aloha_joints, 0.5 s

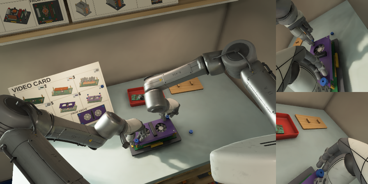R joints 97 28 -106 85 -101 88 -38, 604 -84 904, -1 0 -100, 42 -91 0, 23, tips 15 31 134, 26 70 135, 7 70 135, -11 44 68. L joints 101 56 -134 118 -4 -7 97, 525 97 905, -1 0 -100, -42 91 1, 22, tips 16 -32 134, 26 -70 135, 7 -70 135, -11 -45 67. Torso joints 729. Base. Camera 33 224 1734, 67 -19 -72, -31 -95 -3
[1.760, 0.971, -2.343, 2.067, -0.070, -0.115, 1.691, 0.21, 0.016, -0.032, 0.134, 0.026, -0.070, 0.135, 0.007, -0.070, 0.135, -0.011, -0.045, 0.067, 1.699, 0.497, -1.847, 1.487, -1.755, 1.541, -0.663, 0.22, 0.015, 0.031, 0.134, 0.026, 0.070, 0.135, 0.007, 0.070, 0.135, -0.011, 0.044, 0.068, 0.729, 0.000, 0.000, 0.000]

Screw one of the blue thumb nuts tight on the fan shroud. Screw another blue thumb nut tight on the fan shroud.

[1.692, 0.803, -2.166, 2.360, 0.503, -1.225, 2.345, 0.22, 0.015, -0.031, 0.134, 0.026, -0.070, 0.135, 0.006, -0.070, 0.135, -0.011, -0.043, 0.071, 1.763, 0.743, -1.953, 1.850, -2.218, 0.915, -1.359, 0.22, 0.015, 0.033, 0.135, 0.026, 0.070, 0.135, 0.007, 0.069, 0.135, -0.011, 0.043, 0.070, 0.731, 0.000, 0.000, 0.001]
